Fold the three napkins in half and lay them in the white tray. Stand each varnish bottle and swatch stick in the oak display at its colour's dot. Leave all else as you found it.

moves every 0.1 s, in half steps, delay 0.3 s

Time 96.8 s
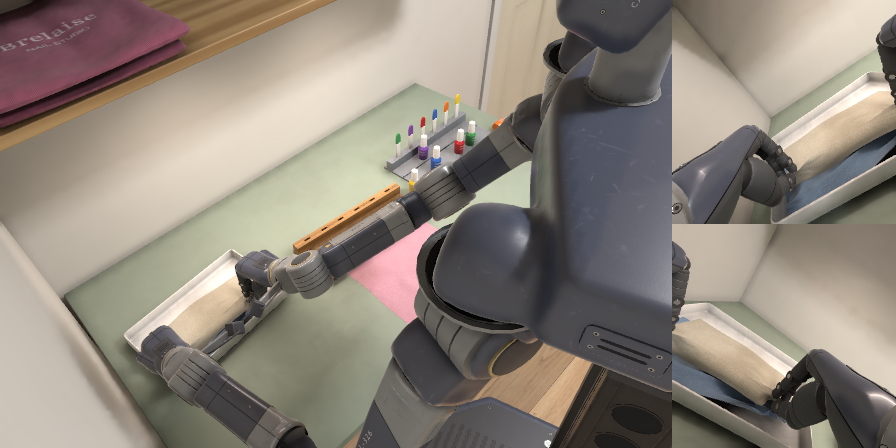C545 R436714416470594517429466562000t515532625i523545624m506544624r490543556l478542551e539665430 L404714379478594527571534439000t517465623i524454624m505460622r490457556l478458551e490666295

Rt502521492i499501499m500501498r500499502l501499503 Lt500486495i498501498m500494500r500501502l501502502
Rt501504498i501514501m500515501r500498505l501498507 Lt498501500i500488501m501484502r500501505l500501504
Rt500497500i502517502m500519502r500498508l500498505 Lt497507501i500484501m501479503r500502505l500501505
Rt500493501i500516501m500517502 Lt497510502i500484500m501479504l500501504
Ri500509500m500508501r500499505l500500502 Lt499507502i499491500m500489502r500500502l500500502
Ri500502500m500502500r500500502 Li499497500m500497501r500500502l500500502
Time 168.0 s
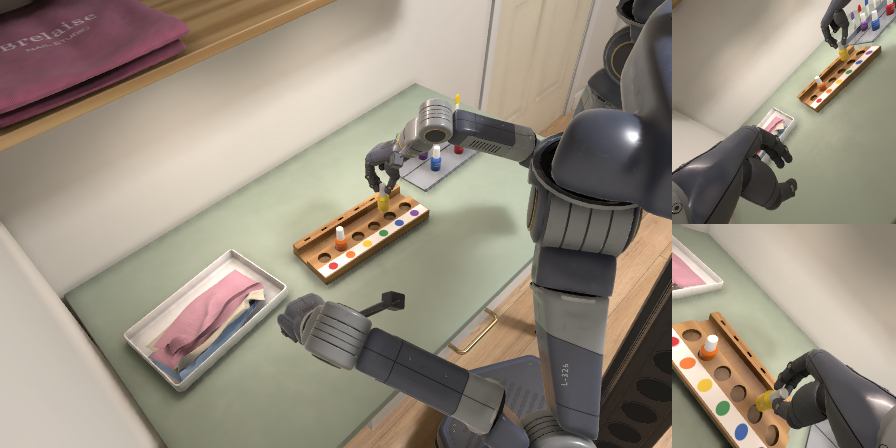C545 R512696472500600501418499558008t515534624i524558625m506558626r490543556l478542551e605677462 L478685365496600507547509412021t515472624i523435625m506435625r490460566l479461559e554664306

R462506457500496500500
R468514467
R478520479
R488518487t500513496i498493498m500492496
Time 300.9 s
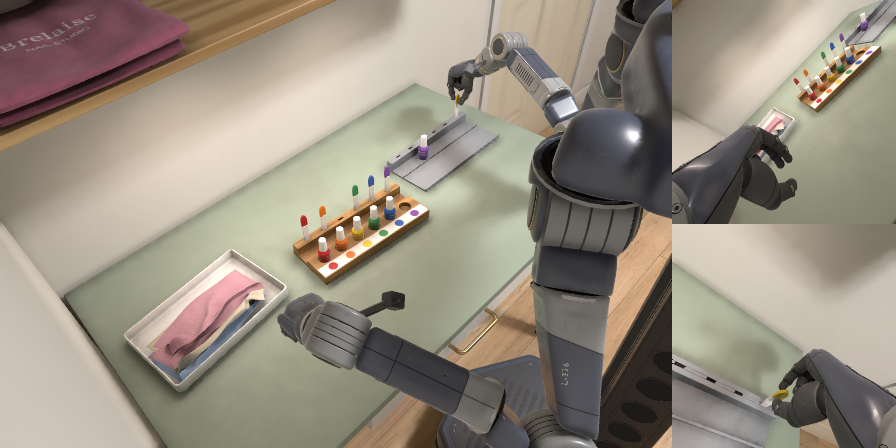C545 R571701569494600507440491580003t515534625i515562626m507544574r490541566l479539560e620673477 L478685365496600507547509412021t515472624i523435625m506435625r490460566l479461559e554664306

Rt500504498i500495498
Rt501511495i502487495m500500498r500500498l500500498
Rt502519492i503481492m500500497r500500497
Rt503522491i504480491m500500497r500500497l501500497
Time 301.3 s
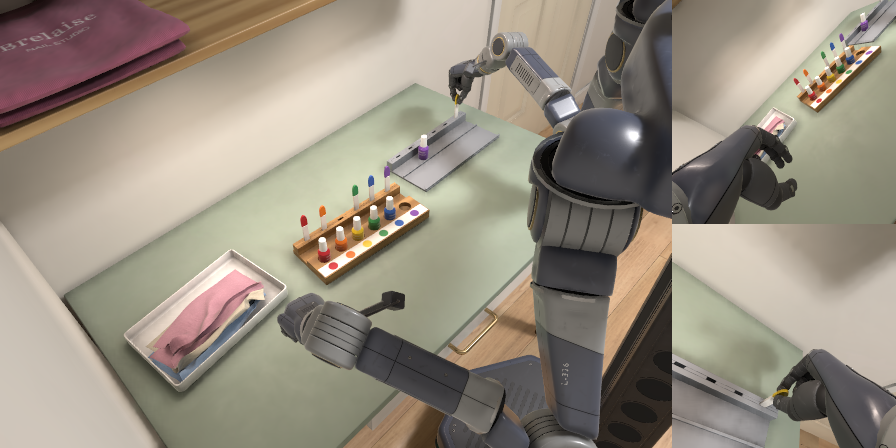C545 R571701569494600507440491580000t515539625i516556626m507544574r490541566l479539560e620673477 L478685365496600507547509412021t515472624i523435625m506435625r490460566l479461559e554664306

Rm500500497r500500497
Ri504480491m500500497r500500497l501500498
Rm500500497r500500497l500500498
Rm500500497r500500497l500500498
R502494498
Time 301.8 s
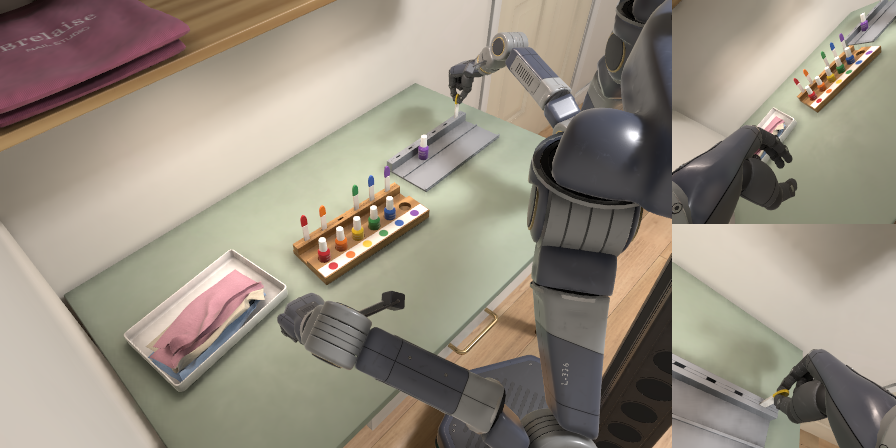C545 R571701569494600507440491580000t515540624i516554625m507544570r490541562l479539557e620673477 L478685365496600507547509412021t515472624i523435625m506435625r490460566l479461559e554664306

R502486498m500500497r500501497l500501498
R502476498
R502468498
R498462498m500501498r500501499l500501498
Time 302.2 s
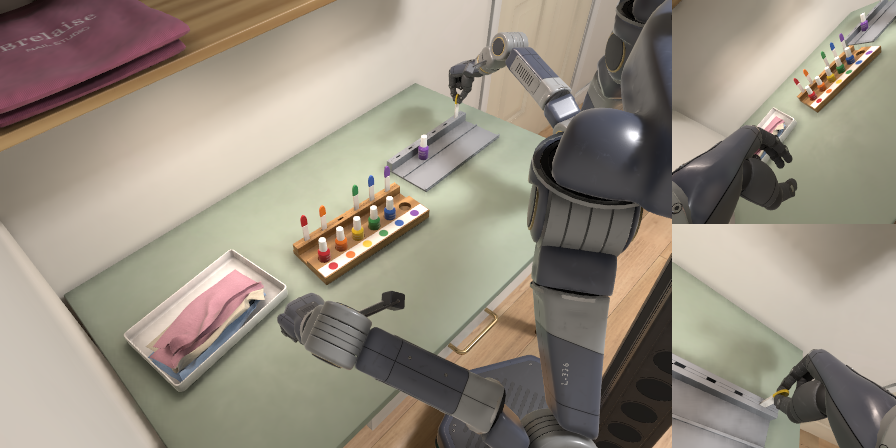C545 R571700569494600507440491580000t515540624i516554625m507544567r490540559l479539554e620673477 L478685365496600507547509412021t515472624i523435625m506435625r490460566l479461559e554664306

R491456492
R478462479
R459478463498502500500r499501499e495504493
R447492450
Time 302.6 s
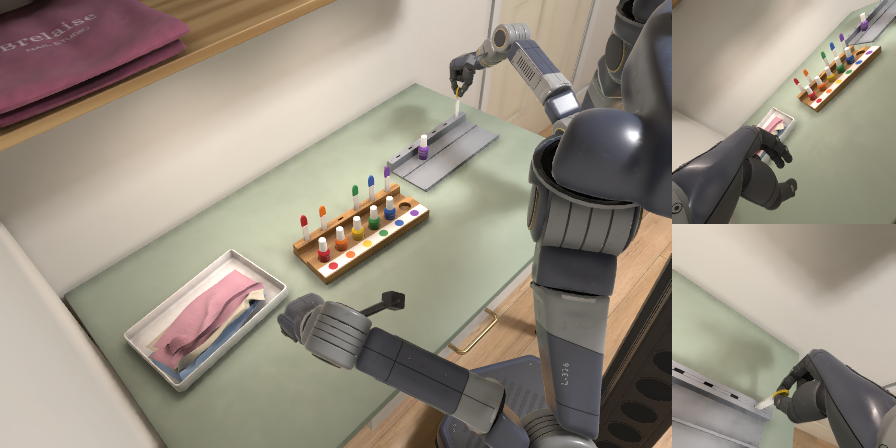C545 R571694569494600508440490580000t515540624i516554625m507544564r490541557l478541552e620672478 L478685365496600507547509412021t515472624i523435625m506435625r490460566l479461559e554664306

R444498447500502500500
R443498449500504502500
R441498449
R443498449500502500500
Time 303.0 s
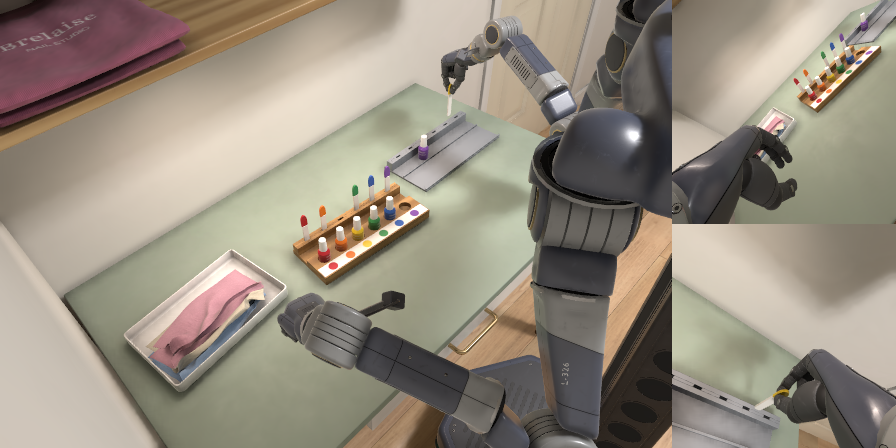C545 R563689561494600507441491580000t515540624i516554625m507545563r490543556l478541551e618672477 L478685366496600507547509412021t515472624i523435625m506435625r490460566l479461559e554664306

R443500449500504500500
R444498447
R444498447500502500500
R443498449500502500500
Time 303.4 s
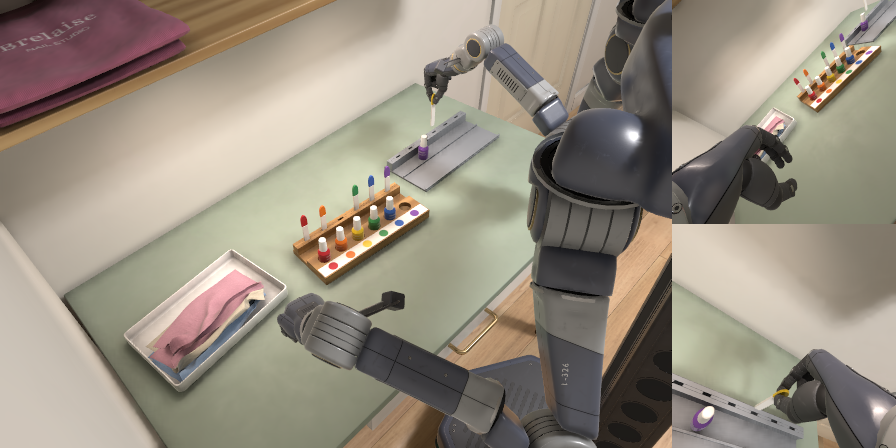C545 R550689550494600507443491582000t515540624i516554625m507545563r489543556l478541551e615674473 L478685365496600507547509412021t515472624i523435625m506435625r490460566l479461559e554664306

R443498449498502500500
R446498448498502500500
R448498446500502500500e483496503
R451498443e483496503
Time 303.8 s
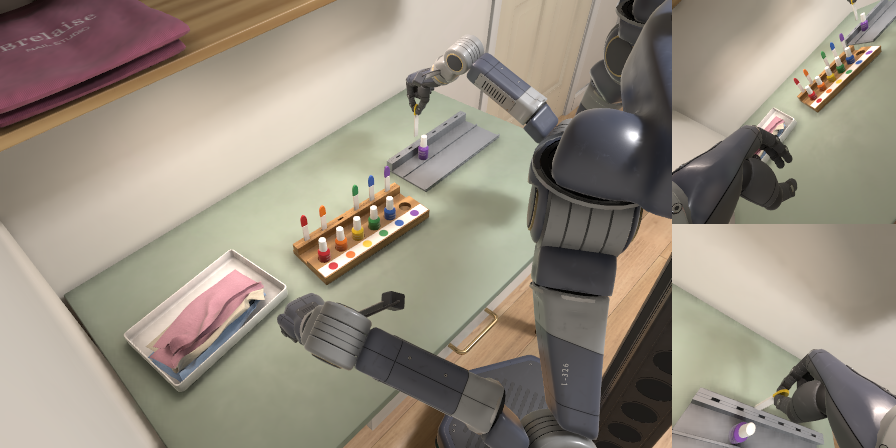C545 R537688538494600507445491583000t515540624i516554625m507545563r489543556l478541551e611675471 L478685365496600507547509412021t515472624i523435625m506435625r490460566l479461559e554664306

R453496441e480496500
R454498439e478496499
R454498439
R454498439
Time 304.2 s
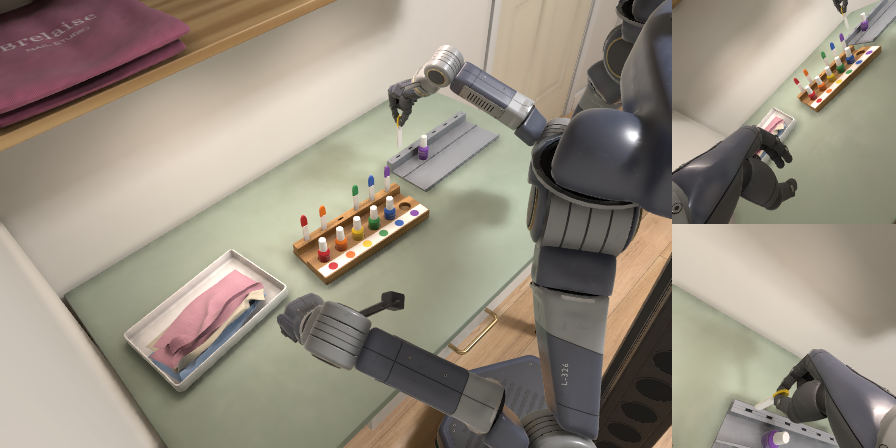C545 R525688526495600507446491584000t515540624i516554625m507545563r489543556l478541551e606674471 L478685365496600507547509412021t515472624i523435625m506435625r490460566l479461559e554664306

R452498439
R453498441
R453498441
R456496439
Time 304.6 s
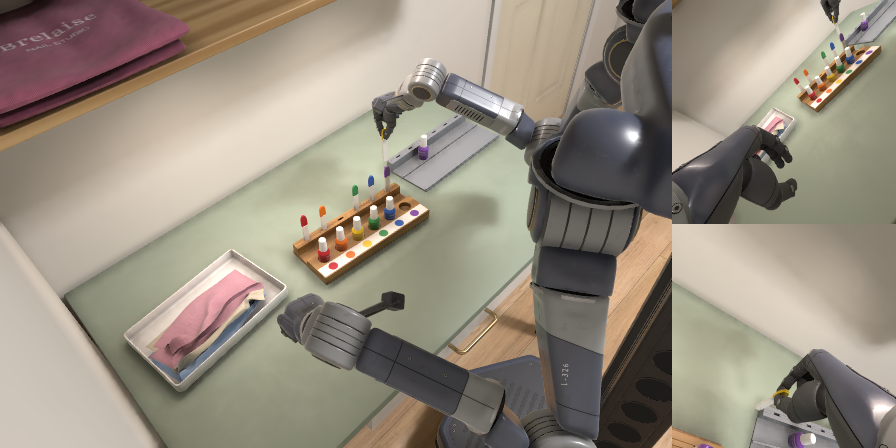C545 R514688512495600507446491584000t515540624i516554625m507545563r489543556l478541551e601673471 L478685365496600507547509412021t515472624i523435625m506435625r490460566l479461559e554664306

R456496439500500502500
R453498441
R453498441
R454498439e454478496
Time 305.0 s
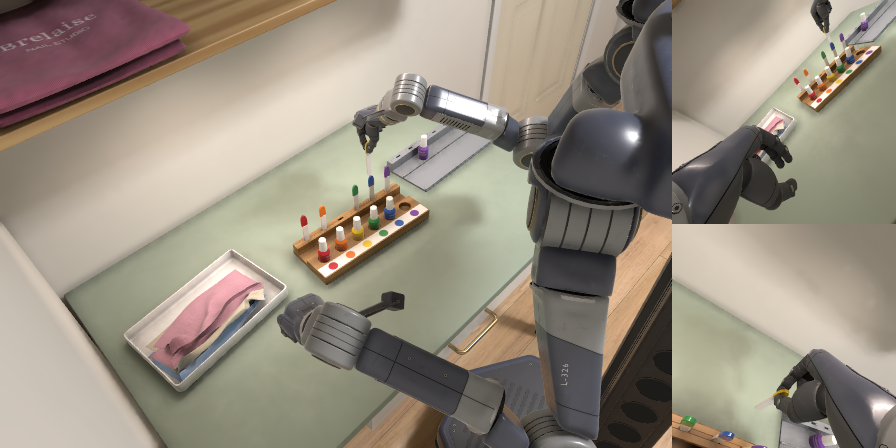C545 R503688499495600507446491584000t515540624i516554625m507545563r489543556l478541551e593671470 L478685365496600507547509412021t515472624i523435625m506435625r490460566l479461559e554664306

R456498439
R461498443
R473498445
R486498450
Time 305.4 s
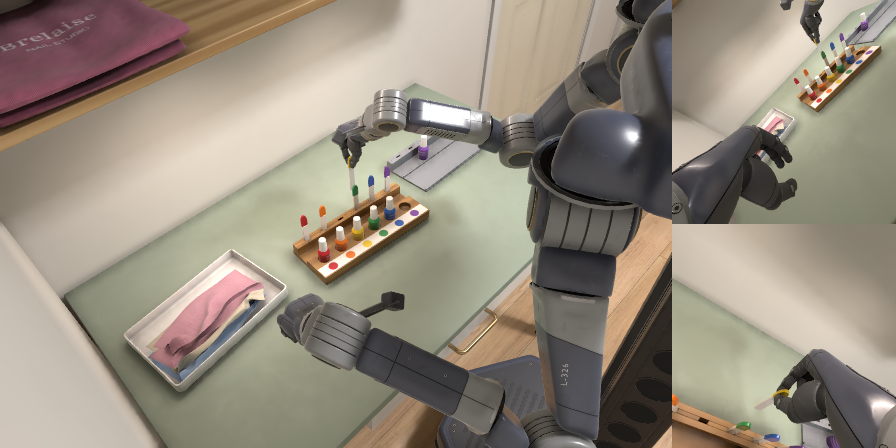C545 R492687485494600507446491584000t515540624i516554625m507545563r489543556l478541551e583667469 L478685365496600507547509412021t515472624i523435625m506435625r490460566l479461559e554664306

R497500458
R503504468
R505510477
R503512484
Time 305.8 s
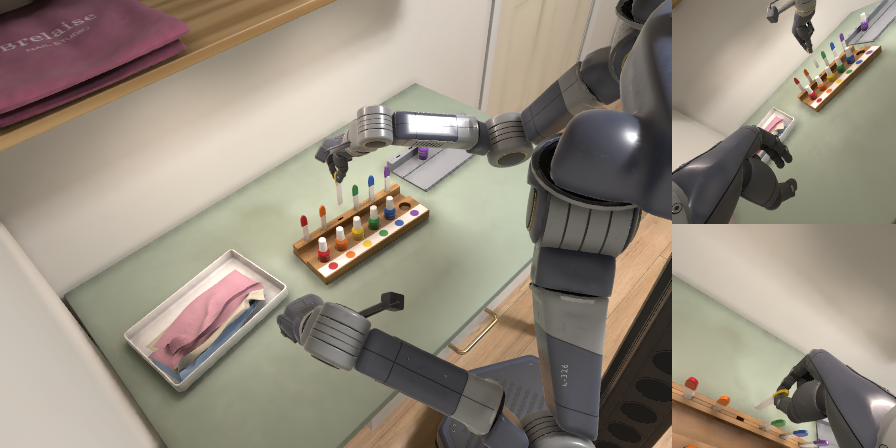C545 R486687473494600507446491584000t515540624i516554625m507545563r489543556l478541551e576664465 L478685365496600508547509412021t515472624i523435625m506435625r490460566l479461559e554664306

R502514492
R502512498
R503510503
R503506503
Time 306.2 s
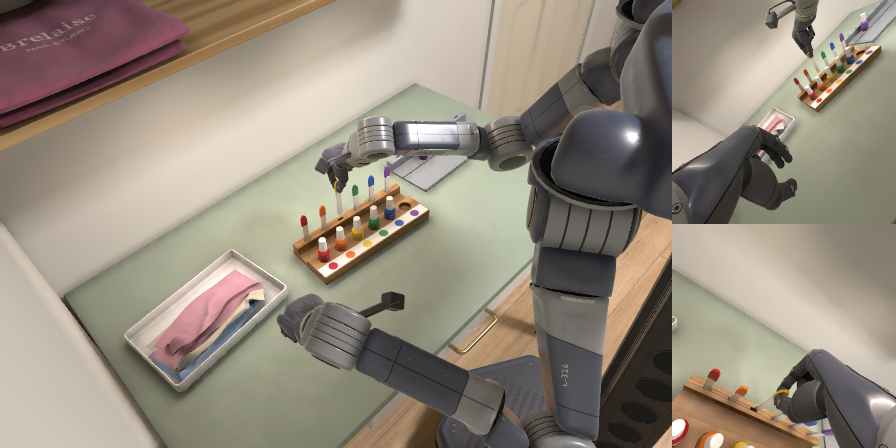C545 R486689467494600507446491584000t515540624i516554625m507545563r489543556l478541551e576664463 L478685365496600508547509412021t515472624i523435625m506435625r490460566l479461559e554664306

hold
R502500500
hold
hold
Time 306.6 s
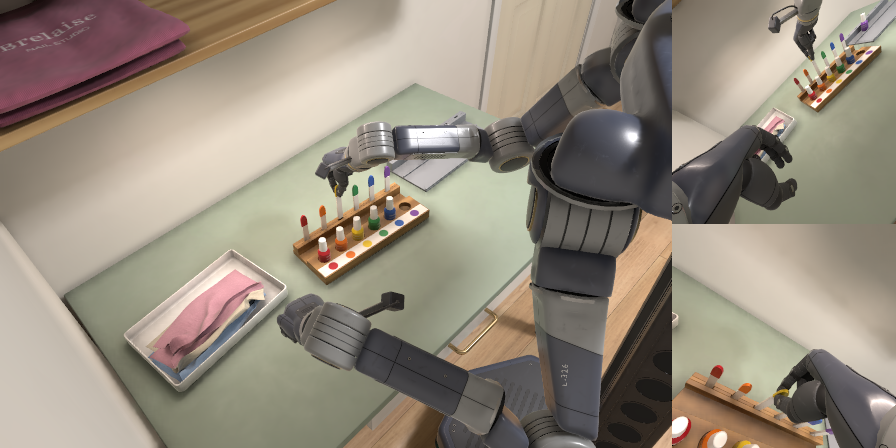C545 R486692467494600507446491584000t515540624i516554625m507545563r489543556l478541551e576665463 L478685365496600508547509412021t515472624i523435625m506435625r490460566l479461559e554664306

hold
hold
hold
R504498501
R506498501
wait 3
R502500502
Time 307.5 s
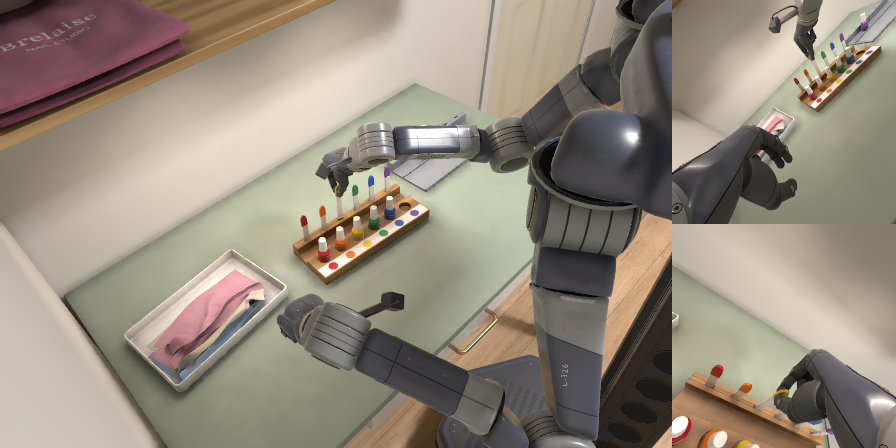C545 R486692467494600507446491584000t515540624i516554625m507545563r489543556l478541551e577665463 L478685365496600508547509412021t515472624i523435625m506435625r490460566l479461559e554664306

R501502504
R501502504
R501502504
hold
R502500500
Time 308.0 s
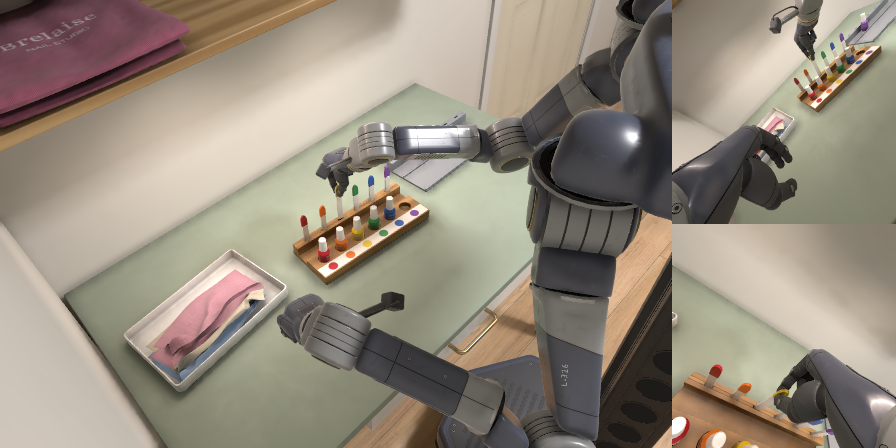C545 R486692468494600507446491584000t515540624i516554625m507545563r489543556l478541551e577665463 L478685365496600508547509412021t515472624i523435625m506435625r490460566l479461559e554664306

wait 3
R502500500
hold
R502502498
hold
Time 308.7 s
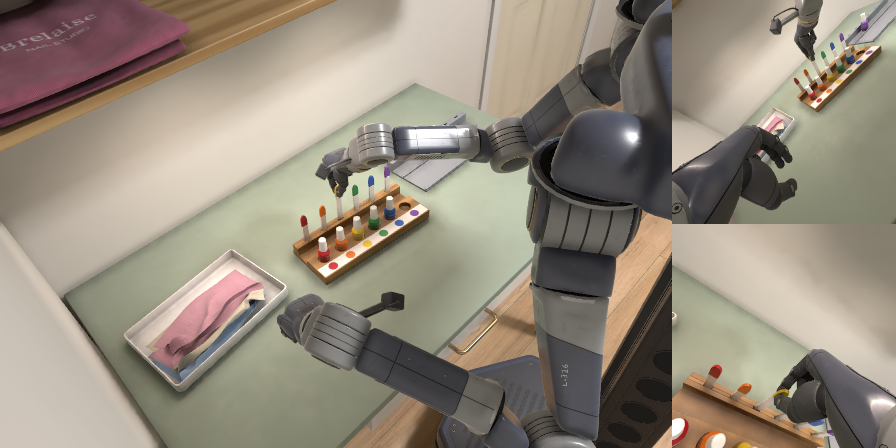C545 R486693468494600507446491584000t515540624i516554625m507545563r489543556l478541551e577665463 L478685365496600508547509412021t515472624i523435625m506435625r490460566l479461559e554664306

R502504500
R502504502
R504504501
R504504501
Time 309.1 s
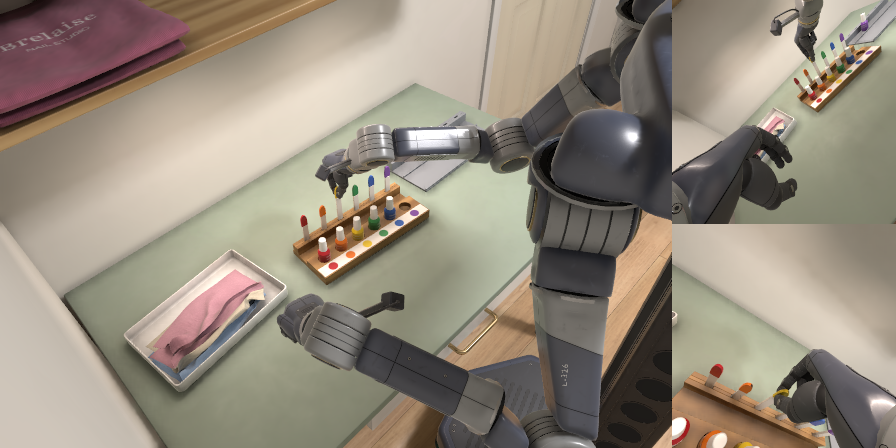C545 R485693468494600507446491584000t515540624i516554625m507545563r489543556l478541551e577665463 L478685365496600508547509412021t515472624i523435625m506435625r490460566l479461559e554664306

hold
R502500500
hold
hold
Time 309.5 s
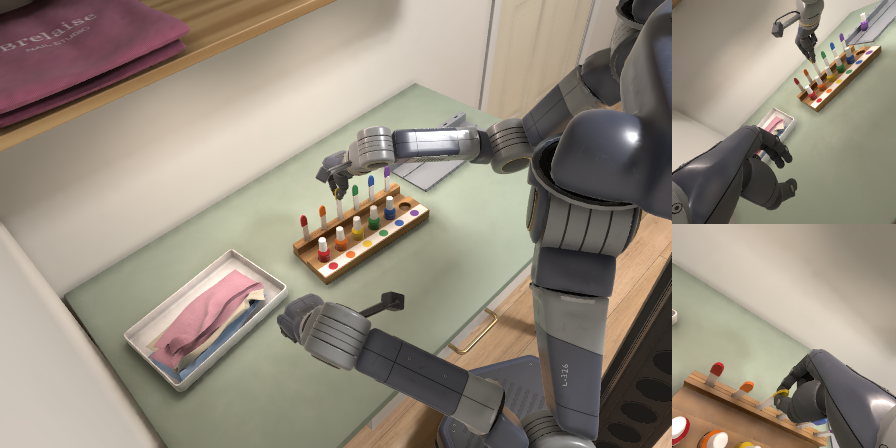C545 R486695468494600507446491584000t515540624i516554625m507545563r489543556l478541551e577666463 L478685365496600508547509412021t515472624i523435625m506435625r490460566l479461559e554664306

hold
R502500500
R502502500
R504506501
R504510501
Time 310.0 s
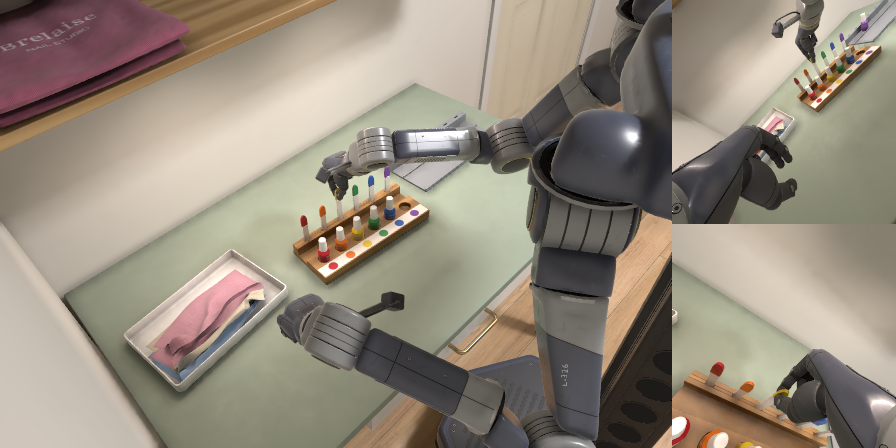C545 R485695468494600507446491584000t515540624i516554625m507545563r489543556l478541551e577666463 L478685365496600508547509412021t515472624i523435625m506435625r490460566l479461559e554664306

R502510500t504520492
R502512500
R502512500
R504510501
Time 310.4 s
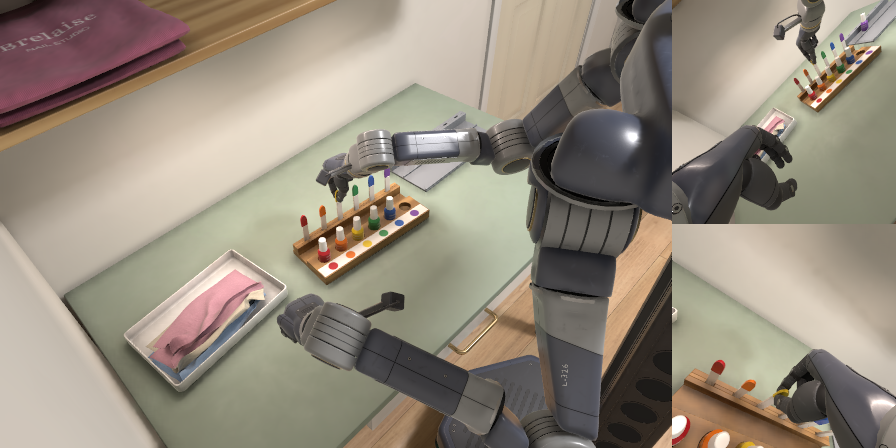C545 R485697468494600507446491584000t515540624i516554625m507545563r489543556l478541551e578666462 L478685365496600508547509412021t515472624i523435625m506435625r490460566l479461559e554664306

R504506501
R504504501
hold
R502500500
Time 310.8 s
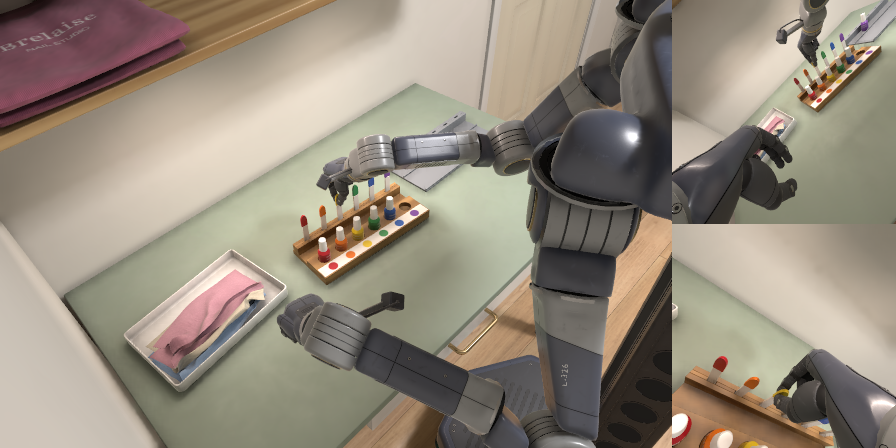C545 R485699468494600507446491584000t515540624i516554625m507545563r489543556l478541551e578666462 L478685365496600508547509412021t515472624i523435625m506435625r490460566l479461559e554664306

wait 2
Rt503515494i503485493
Rt501505498i501495498
Rt500499500i500501500
Rt500498500i499502500
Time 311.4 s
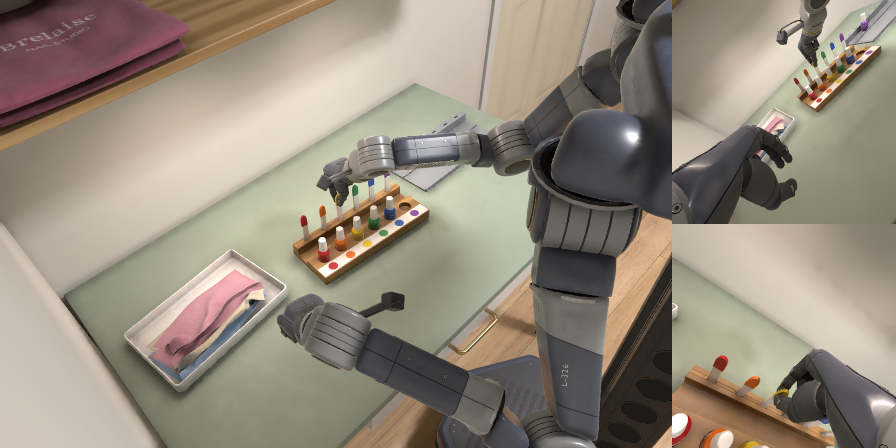C545 R485700468494600507446491584000t515540624i516554625m507545563r489543556l478541551e578667462 L478685365496600508547509412021t515472624i523435625m506435625r490460566l479461559e554664306

Rt500497500i499503500
Rt500496500i499504500
Rt500490500i499509500m500498503r500500503l500500503
Rt500492500m500498505r500499504l500499503
Rm500499507r500498507l501498506
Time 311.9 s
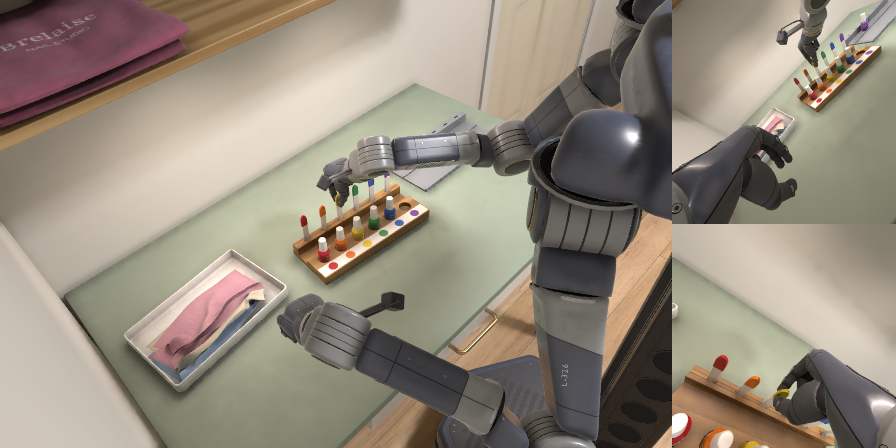C545 R485700468494600507446491584000t515538624i516557625m507545563r489543556l478541551e578667462 L478685365496600508547509412021t515472624i523435625m506435625r490460566l479461559e554664306

Rt500498500m500500504r500499504l501499503
Rr500501503
R502494500m499500502r500500502l500500502
R502490500
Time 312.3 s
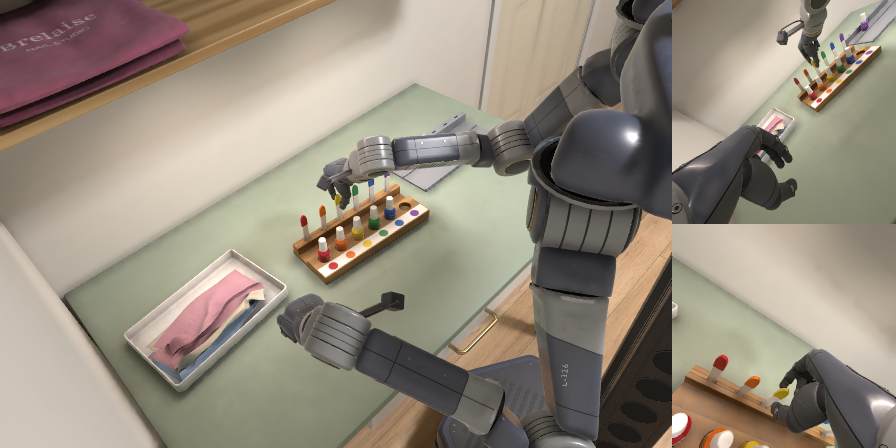C545 R485700468494600507446491584011t515529624i515566625m507543568r490541561l478540555e578667462 L478685365496600508547509412021t515472624i523435625m506435625r490460566l479461559e554664306

R504484501m500500502r500500502
R504478501m500500502r500500501l501500501
R502474500m500500502r500499501l501500501
R502470500
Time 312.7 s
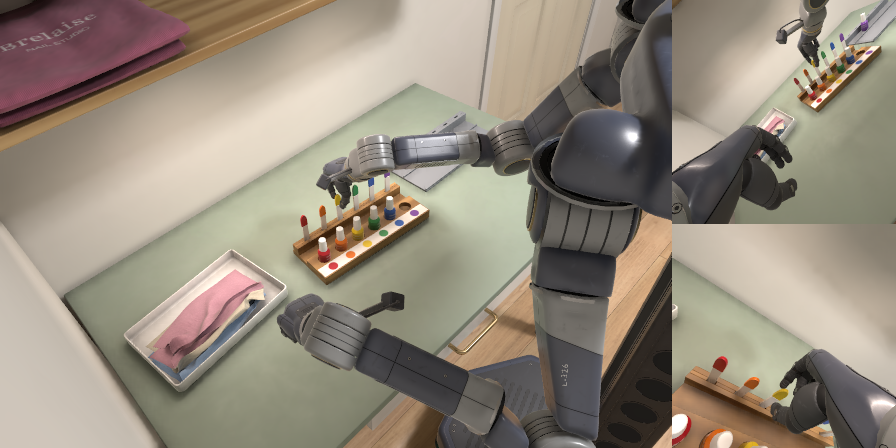C545 R485699468494600507446491584012t515528624i515566625m506543571r490541564l478540558e578666462 L478685365496600508547509412021t515472624i523435625m506435625r490460566l479461559e554664306

R502468500m500501502r500499501
R502470500e488488510
R504474501
R504478501
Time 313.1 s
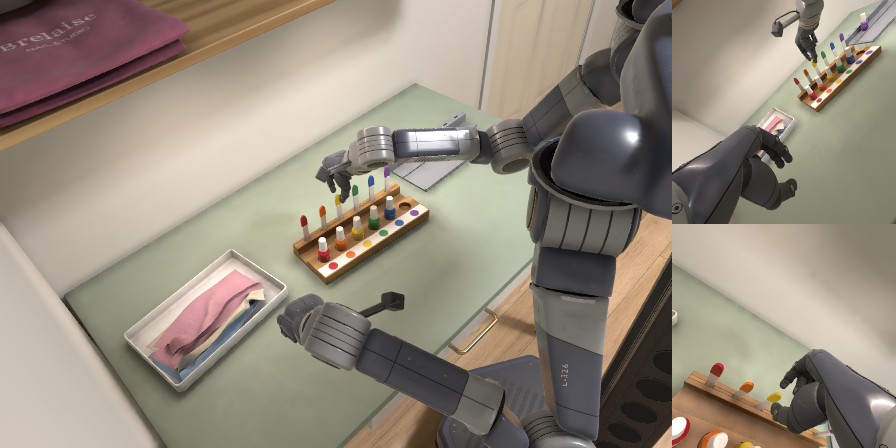C545 R486694468494600507446491584012t515528624i515566625m506543573r490540566l479539559e577665462 L478685365496600508547509412021t515472624i523435625m506435625r490460566l479461559e554664306

R502482500
R502486500
hold
hold
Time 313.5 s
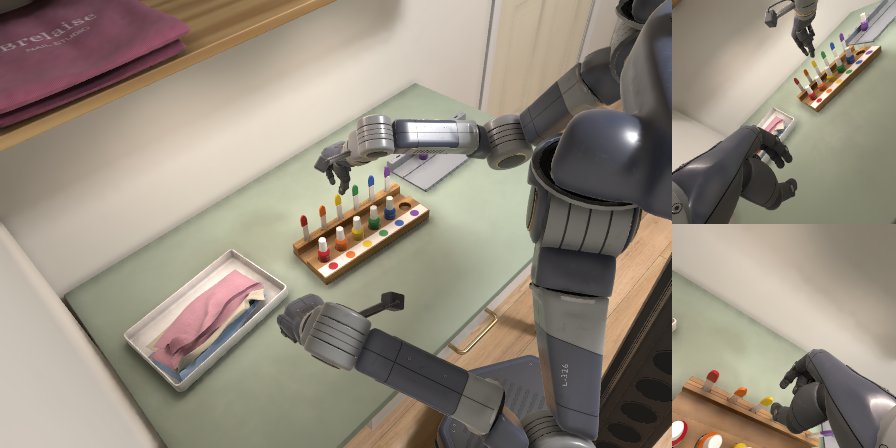C545 R486688468494600507446491584012t515528624i515566625m506543574r490540566l479539559e575664464 L478685365496600508547509412021t515472624i523435625m506435625r490460566l479461559e554664306

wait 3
Rt500496501i500505501m500500504
Rt499484502i501517502m499505522
R502498500t500471501i504527501m498528543
Rt500468498i507530498m498550543
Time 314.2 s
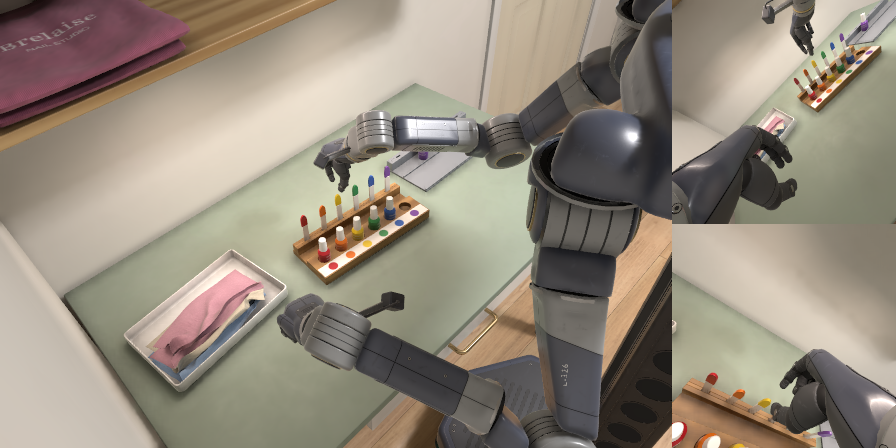C545 R486686468494600507446491584012t515528624i515567625m506543575r490540566l479539559e575663464 L478685365496600508547509412021t515472624i523435625m506435625r490460566l479461559e554664306

Rt501476497m500553525
Ri505511497m503535506
Rm502516500
Rm501506499
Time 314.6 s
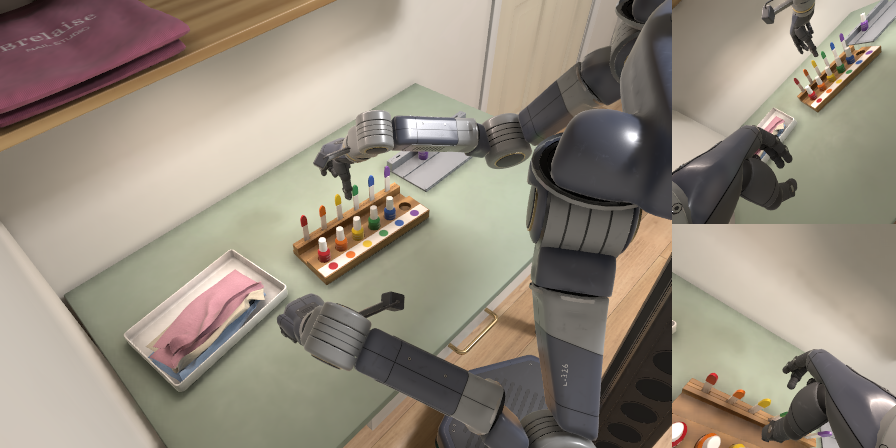C545 R485686468494600507446491584079t515496625i520599626m504581624r490540566l479539559e575663464 L478685365496600508547509412021t515472624i523435625m506435625r490460566l479461559e554664306

R504498501t500503501i500493501m500496499
R510498508t500511501i500483501m500489499
R519500516498498498500i500485501m500488500
R527500526498496498500t500512500i500487500m500487500
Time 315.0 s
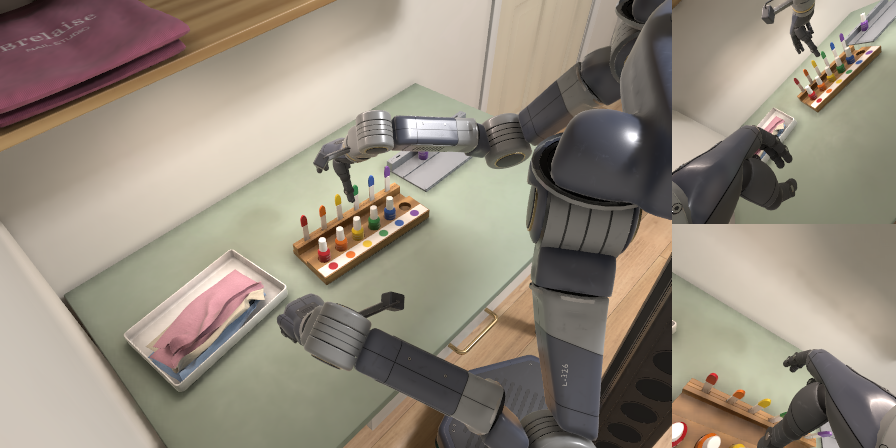C545 R485686468494600507446491584096t515488623i524605624m506606625r490540566l479539559e575663464 L478685365496600508547509412021t515472624i523435625m506435625r490460566l479461559e554664306

R533498536498494500500t499511500i500487500m500487500
R543498546497492497500t499512500i500488500m500488500
R548498553497492497500t500512500i500488500m500488500
R550498554497492497500t500511500i500495500m500488500
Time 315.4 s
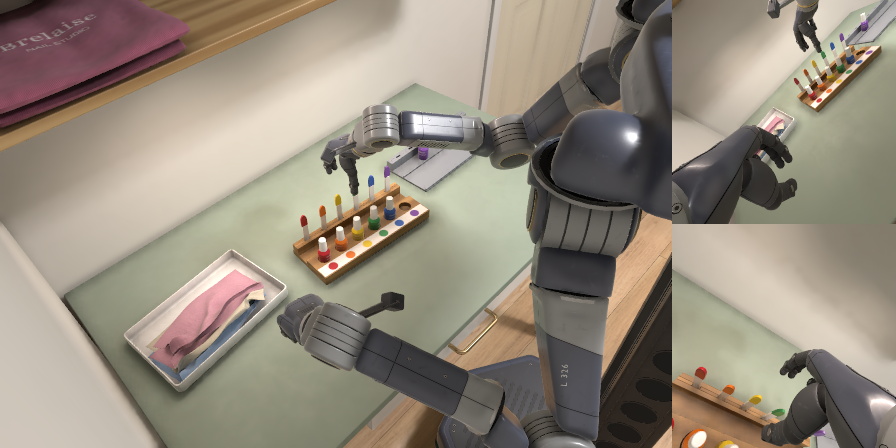C545 R490686472495600506444492583070t515502624i524585625m506589625r490540566l479539559e578665465 L478685365496600508547509412021t515472624i523435625m506435625r490460566l479461559e554664306

R552500554497492497500t500510500i500496500m500495500
R552500554498492498500t500503500m500496500
R550498554497492497500t500503500
R550498554497492495500i500499500m500499500e536508512
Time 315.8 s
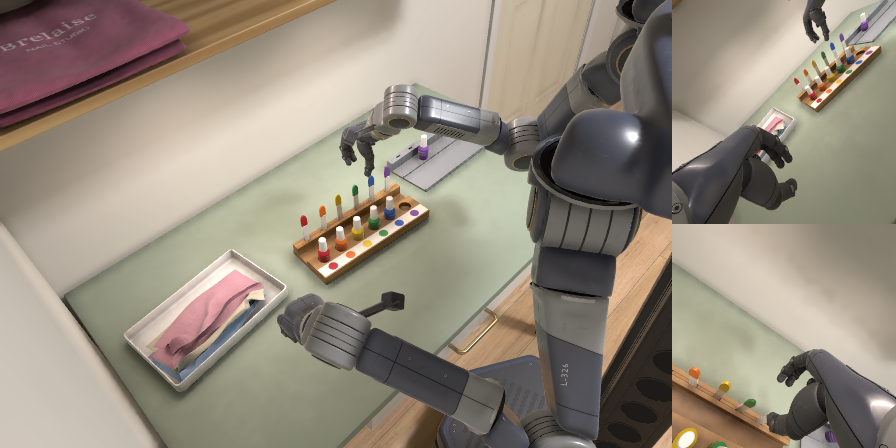C545 R500686483497600503439496579042t515517625i524573625m506574625r490540566l479539559e587669468 L478685365496600508547509412021t515472624i523435625m506435625r490460566l479461559e554664306

R552500554499492496500t501510498i499495499m500496499r500501498l500500499
R552504554498494498500t500503500i500499500m500499500r500501500l500500501
R550508554498496500500t500499500i500501500
R550508554t500497501r500500501
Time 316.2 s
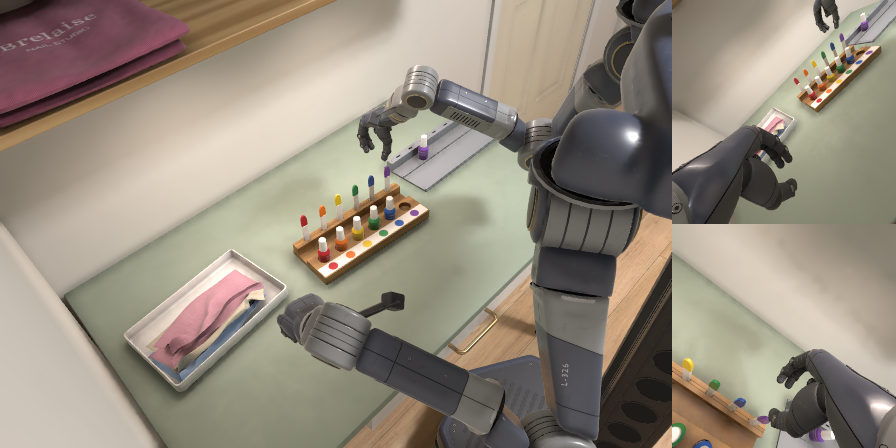C545 R511686496499600501434499575035t515521624i524571625m506572625r490540566l479539559e596672470 L478685365496600508547509412021t515472624i523435625m506435625r490460566l479461559e554664306

R550510552
R550512552
R550512552
R550512552
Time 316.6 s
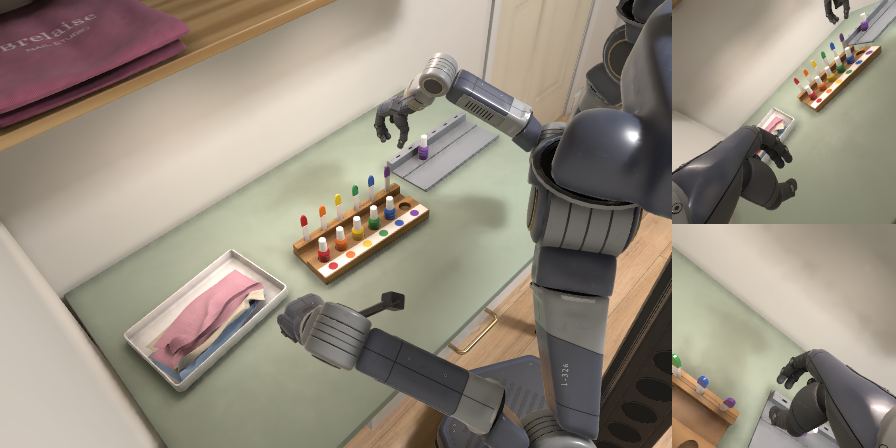C545 R521688508500600500432500573033t515523624i523570625m506571625r490541566l479539560e604675469 L478685365496600508547509412021t515472624i523435625m506435625r490460566l479461559e554664306

R550512554
R550514552
R549516549
R544526544
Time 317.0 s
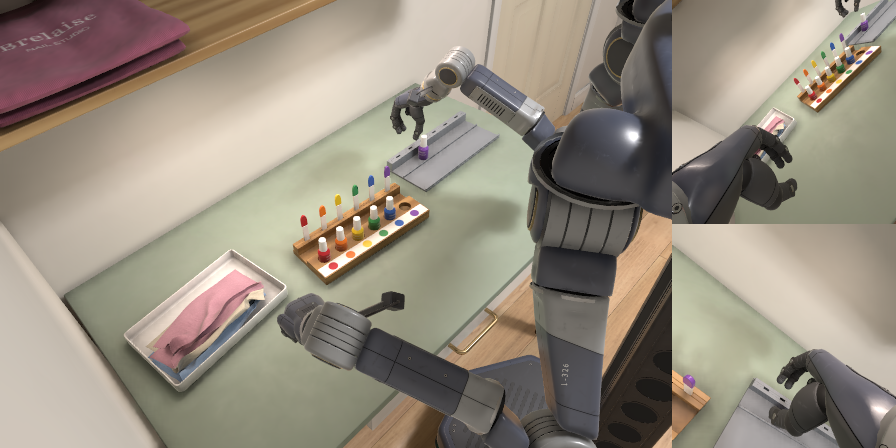C545 R532691519500600500432500573033t515523625i523570625m506571625r490541566l479539560e610676467 L478685365496600508547509412021t515472624i523435625m506435625r490460566l479461559e554664306

R535538536
R520548521
R509548506
R502538498
